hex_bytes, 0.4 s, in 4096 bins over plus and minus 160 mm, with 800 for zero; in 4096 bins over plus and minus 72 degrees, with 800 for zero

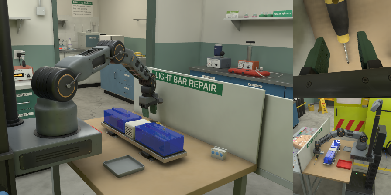R 23 441 1478, 8 99 9, -69 12 -71, 48. Base. Camera 513, 0 23 97, 100 -2 0

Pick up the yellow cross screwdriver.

88B7D297980180682C7DC800800800
